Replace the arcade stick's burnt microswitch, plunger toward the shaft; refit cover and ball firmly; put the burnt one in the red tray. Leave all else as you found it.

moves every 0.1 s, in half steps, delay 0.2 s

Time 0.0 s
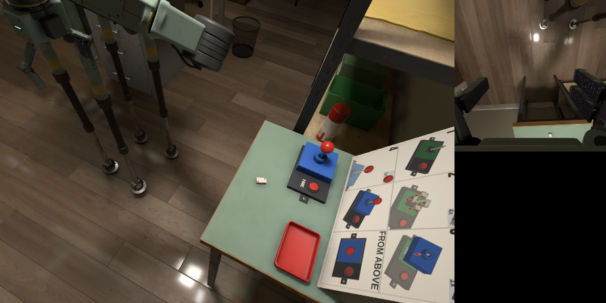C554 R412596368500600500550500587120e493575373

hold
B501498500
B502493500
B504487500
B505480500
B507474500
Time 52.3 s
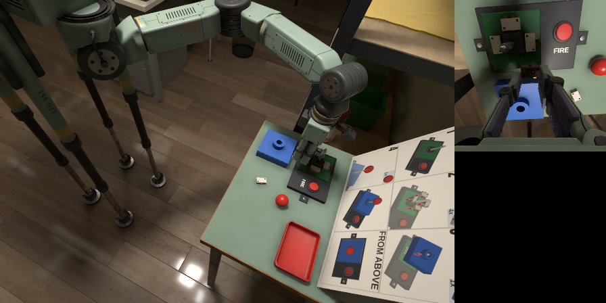C554 R560638348500600500448500415027e508580422

R415520432500540503500
R419524434500538503500
R424526437498534501500
R428530442500530500500
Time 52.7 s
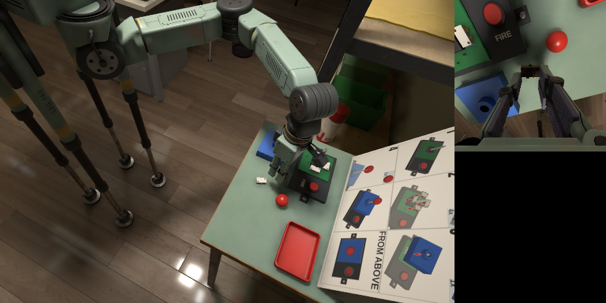C554 R542641334500600500427501432027e509582418

R444530457500522500500
R464528470498514501500
R485522487498508501500
R495518496
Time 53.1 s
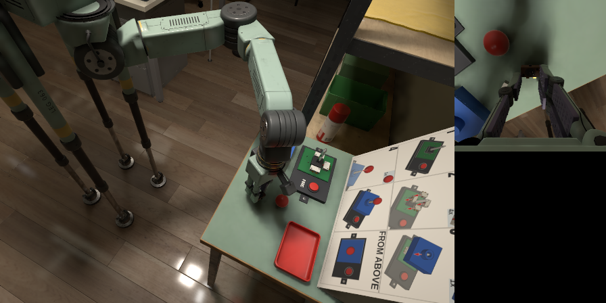C554 R528647322501600501414501449027e512584411

hold
R500504500
hold
hold
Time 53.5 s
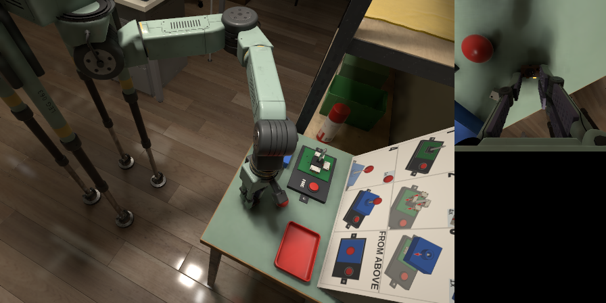C554 R526650321500600500412500453027e512586410

R500502500500500500515
hold
hold
hold
R500498500
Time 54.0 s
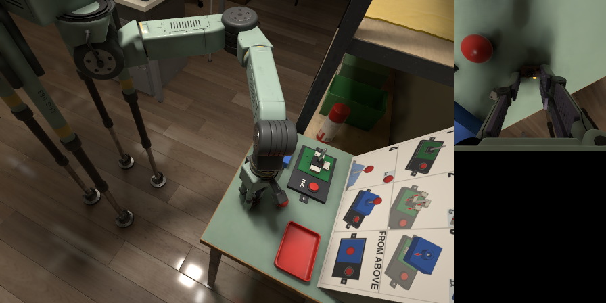C554 R526651321500600500412500453035e512586410

hold
R502490503500504500500
R506472511500510500500
R516462533500528500500
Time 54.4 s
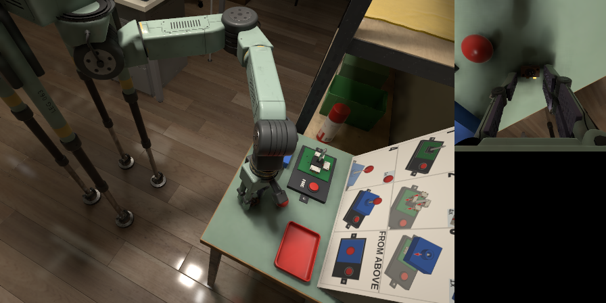C554 R526650321500600500412500453042e512586410

R529466566500556500500
R536480579500566500500
R529498566500556500500
R519508541500536500500
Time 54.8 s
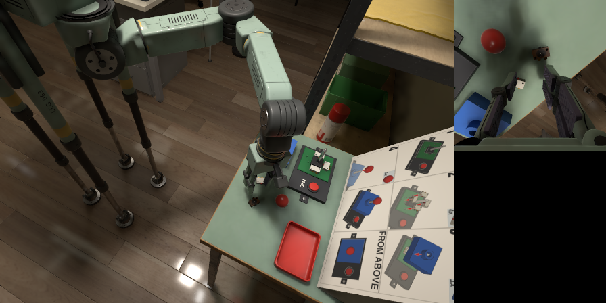C554 R530644330500600500402500479042e510583416

R509506518
R502502506
hold
hold
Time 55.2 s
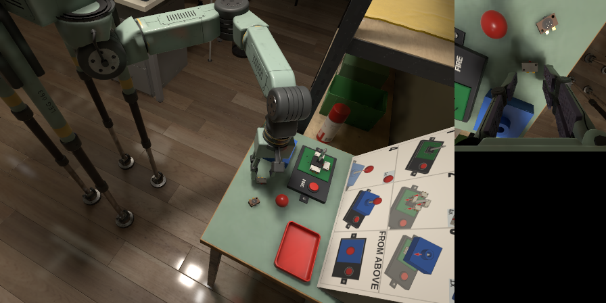C554 R534644338500600499400500500042e507584425

R502514499
R502528499500502500500
R500532500
R500524500
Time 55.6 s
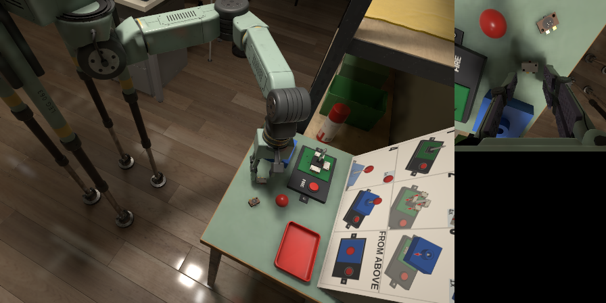C554 R534646338500600500400500500042e507585425

R500512500
hold
hold
hold
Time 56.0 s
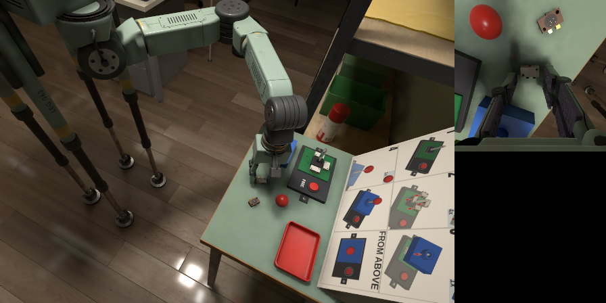C554 R534650338500600500400500501042e508587424

R500500500500500500460
R500500500500500500460
R500500500500500500460
hold
hold
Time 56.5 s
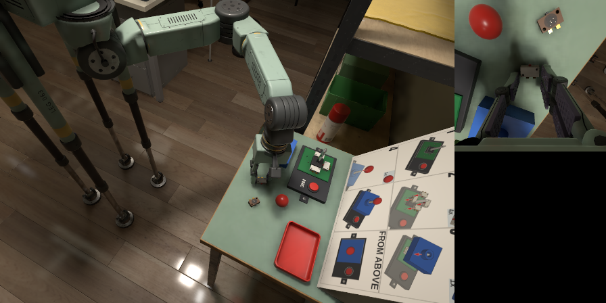C554 R534650338500600500400500501031e508587425

hold
hold
hold
R500496500
